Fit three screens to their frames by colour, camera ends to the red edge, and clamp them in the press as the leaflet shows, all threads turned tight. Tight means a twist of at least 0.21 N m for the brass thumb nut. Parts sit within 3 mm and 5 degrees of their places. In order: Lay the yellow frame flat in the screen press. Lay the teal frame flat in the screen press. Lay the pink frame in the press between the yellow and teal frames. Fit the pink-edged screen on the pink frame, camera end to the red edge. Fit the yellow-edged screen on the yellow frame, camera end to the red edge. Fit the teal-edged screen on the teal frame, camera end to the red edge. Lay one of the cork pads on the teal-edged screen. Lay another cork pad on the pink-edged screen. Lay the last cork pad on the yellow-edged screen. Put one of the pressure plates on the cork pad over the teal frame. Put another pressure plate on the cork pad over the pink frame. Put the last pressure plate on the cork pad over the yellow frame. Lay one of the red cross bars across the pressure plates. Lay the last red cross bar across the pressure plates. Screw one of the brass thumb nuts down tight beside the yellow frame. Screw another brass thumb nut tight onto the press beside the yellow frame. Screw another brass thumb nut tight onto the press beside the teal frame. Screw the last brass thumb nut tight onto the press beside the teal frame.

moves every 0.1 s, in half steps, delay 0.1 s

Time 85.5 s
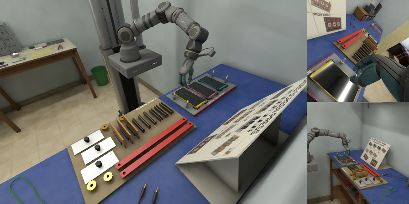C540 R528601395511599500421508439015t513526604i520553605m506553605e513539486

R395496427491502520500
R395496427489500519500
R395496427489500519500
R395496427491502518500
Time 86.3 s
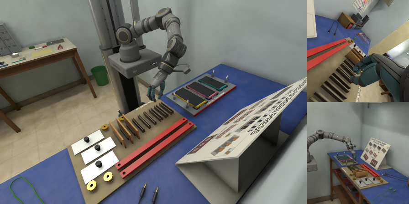C540 R490600369488599489421484441015t513526604i520553605m506553605e512545470

R397506429491500516500e475510435
R401516428493500512500e469508431
R415524438
R434526451
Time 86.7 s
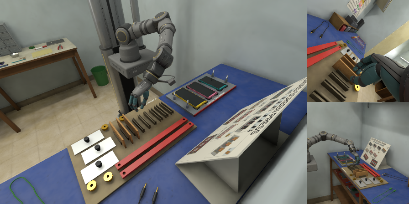C540 R473602357480597485423475442015t513526604i520553605m506553605e507547458

R457522468
R471516479
R483508489
R490506492
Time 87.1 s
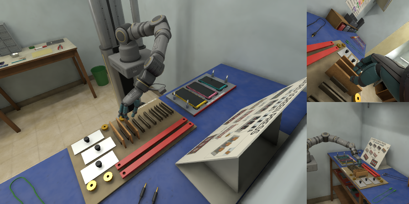C540 R466605352480597484423475442015t513526604i520553605m506553605e504549453

hold
hold
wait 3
R500516500500500502500
R500532502
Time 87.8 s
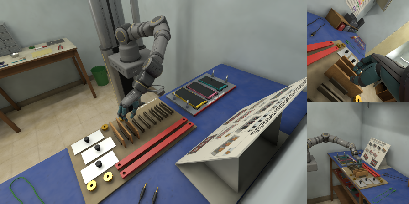C540 R466606352480597484423475442015t513526604i520553605m506553605e504550453

R500546502e500518494
R500542500e498514492
R498528498e496506492
Re498502496
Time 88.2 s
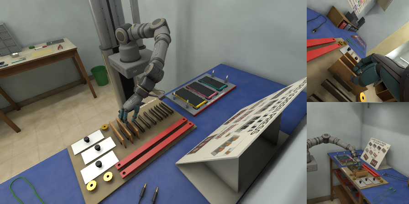C540 R466613352479597484423474442015t513526604i520553605m506553605e504553452

hold
hold
R500500500
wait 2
Rt500504500i500496500m500495500
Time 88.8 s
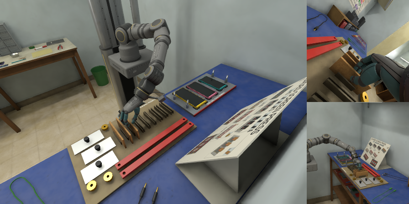C540 R466614352479597484423474442015t513526604i520553605m506553605e504553452

hold
Rt500504500m500495500
Rt500504500i500496500m500495500
Rt500504500i500496500m500495500
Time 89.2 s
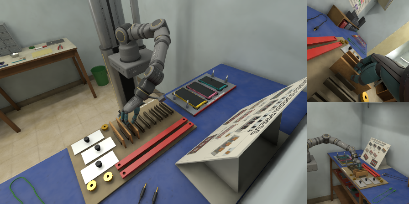C540 R466614352479597484423474442006t513530604i520549605m506547605e504553452

Rt500501500i500496500m500499500
Rt500499500i500495500
Rt500504499i500499500m500497499
Rt500509498i499498499m499495498
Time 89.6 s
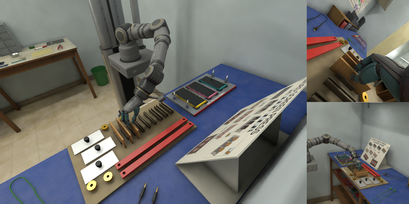C540 R466614352479597484423474442004t513529605i520546606m506546606e504553452

Rt501513496i499497498m499493497
Ri499496498
Rt501512496i499495498m500493497
hold
hold
